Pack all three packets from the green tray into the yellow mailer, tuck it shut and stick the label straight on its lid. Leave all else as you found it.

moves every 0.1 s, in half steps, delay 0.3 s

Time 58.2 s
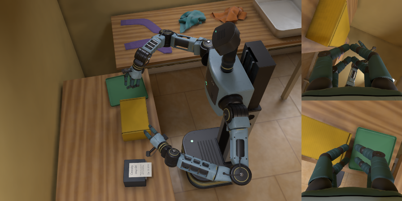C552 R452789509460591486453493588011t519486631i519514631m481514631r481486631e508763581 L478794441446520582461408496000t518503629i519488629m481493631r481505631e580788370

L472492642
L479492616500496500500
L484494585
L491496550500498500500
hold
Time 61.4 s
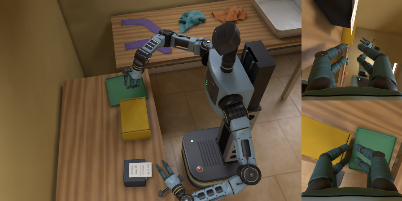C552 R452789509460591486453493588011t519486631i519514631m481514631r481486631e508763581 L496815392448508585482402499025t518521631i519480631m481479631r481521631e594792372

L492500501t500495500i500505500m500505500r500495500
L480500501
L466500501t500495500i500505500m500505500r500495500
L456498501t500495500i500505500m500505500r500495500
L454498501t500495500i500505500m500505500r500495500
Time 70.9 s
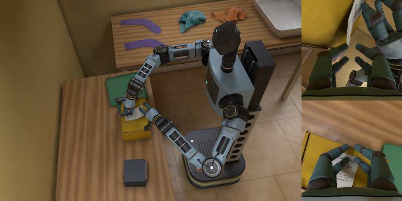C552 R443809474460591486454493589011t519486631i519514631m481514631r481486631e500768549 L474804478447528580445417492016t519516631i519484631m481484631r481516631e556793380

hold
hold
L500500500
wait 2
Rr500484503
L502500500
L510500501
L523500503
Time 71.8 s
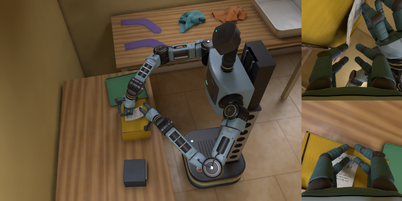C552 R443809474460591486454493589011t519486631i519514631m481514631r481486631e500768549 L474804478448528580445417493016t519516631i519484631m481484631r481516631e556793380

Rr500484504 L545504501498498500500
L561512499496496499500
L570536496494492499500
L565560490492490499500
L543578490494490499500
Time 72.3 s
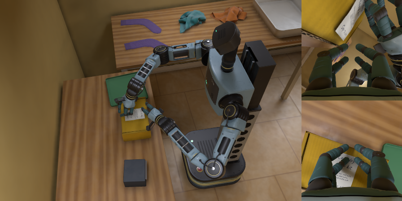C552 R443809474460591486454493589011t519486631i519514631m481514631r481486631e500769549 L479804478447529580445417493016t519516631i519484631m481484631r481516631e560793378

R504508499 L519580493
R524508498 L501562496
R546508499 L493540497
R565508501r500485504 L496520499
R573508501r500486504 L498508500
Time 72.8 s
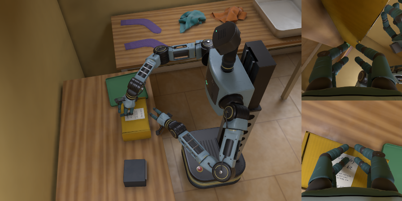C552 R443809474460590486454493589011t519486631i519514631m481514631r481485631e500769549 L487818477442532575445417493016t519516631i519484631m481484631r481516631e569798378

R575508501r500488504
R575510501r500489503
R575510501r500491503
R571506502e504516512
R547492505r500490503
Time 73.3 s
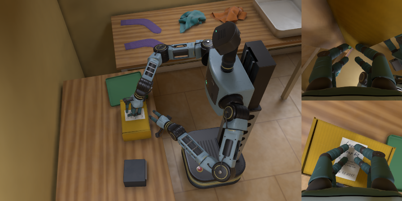C552 R457809474459590486455493589011t519486631i519514631m481514631r481483632e501770554 L487821476443532575445417493015t518516631i519484631m481484631r481516631e569799378

R513478508 Lt500501501
R457474512r500492501
R411478513r500505498
R381486514r500509497
R376494512r500510497
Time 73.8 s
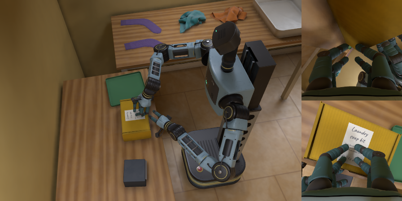C552 R463807475460590486454493589011t519486631i519514631m481514631r481476635e501770556 L486821476443532575445417493015t518516631i519484631m481484631r481516631e569799378

R403512512 Lt501501500
R439528509
R473528506
R495516505 Lt500502500
R523506507
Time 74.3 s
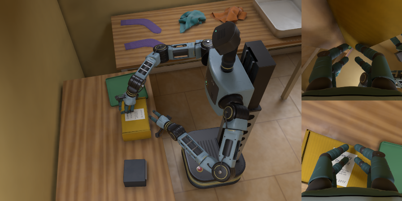C552 R441808477460591487454493589011t519486631i519514631m481514631r481485632e500768551 L486821476443532575445417493015t519516631i519484631m481484631r481516631e569799378

R546506509
R567506512 Lt500501501
R577506513
R581506512
R581506512
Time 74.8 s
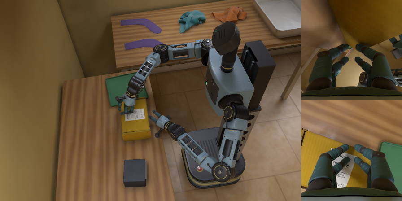C552 R446809478459590486454493589011t519486631i519514631m481514631r481487631e501770554 L486821476443532575445417493016t519516631i519484631m481484631r481516631e569799378

R579506513
R575502513r500498501 L503500504
R559488514 L515500504
R536472513 L525498506
R518470510 L525498504
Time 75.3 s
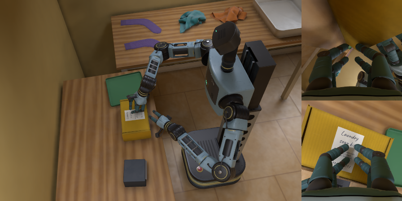C552 R460810480459590486454493589011t519486631i519514631m481514631r481487631e502771560 L486821476443532575445417493016t519516631i519484631m481484631r481516631e569799378

Lt500499499
Rr500500499
hold
hold
hold
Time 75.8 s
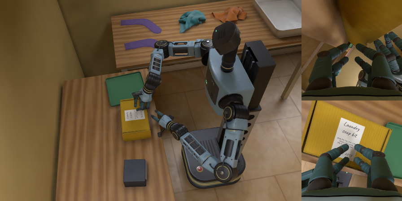C552 R466806482459590486454493589011t519486631i519514631m481514631r481485632e502770563 L490821477443532575445417493016t519516631i519484631m481484631r481516631e572799378

hold
hold
L502498502
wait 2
R501486506t500488500i500512500m500512500r500488500 L506488497t500512500i500488500m500487500r500513500
R500474514t500476500i500524500m500524500r500476500 L509474491t500517500i500483500m500483500r500517500
R499456533i500523500m500523500 L510450474m500484500r500516500e502458471
R498446555 L506432459e502434459
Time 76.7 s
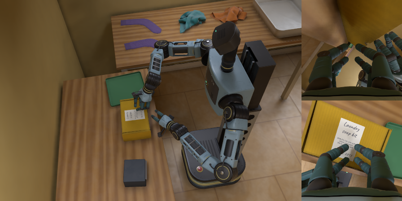C552 R466806482460590486454493589012t519486631i519514631m481514631r481486631e502770563 L490821477443532575444417493016t519516631i519484631m481484631r481516631e572799378

R498442583r500493500 L495416442e503412453
R497446606 L484408434e506404457
R497456618 L478414434
R497464618 L478428445
R498474597 L484452462
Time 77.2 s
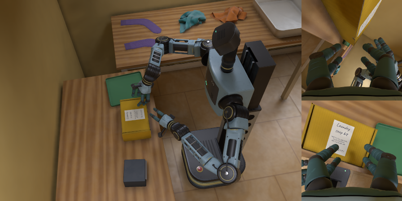C552 R465795494459590486454493589059t519462631i519537631m481537631r481462631e504766573 L490807467443532575444417493049t519533631i519468631m481467631r481533631e573786370

R501482573 L491472479
R500490542
hold
hold
hold
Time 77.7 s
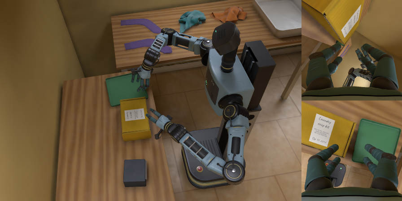C552 R465790512459590486454493589059t519462631i519538631m481538631r481462631e512765588 L486797460443532575444417493049t519533631i519467631m481467631r481533631e575777367

hold
hold
hold
L502498500
hold
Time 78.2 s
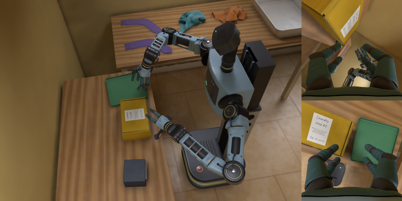C552 R464790513460590486454493589059t519462631i519538631m481538631r481462631e512764588 L486797459443532575445417493049t519533631i519467631m481467631r481533631e575777367

hold
hold
hold
hold
hold
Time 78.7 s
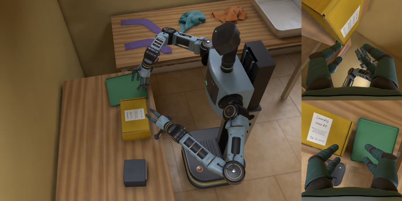C552 R464790513460590486454493589059t519462631i519538631m481538631r481462631e512764588 L486797459443532575445417493049t519533631i519467631m481467631r481533631e575777367

done
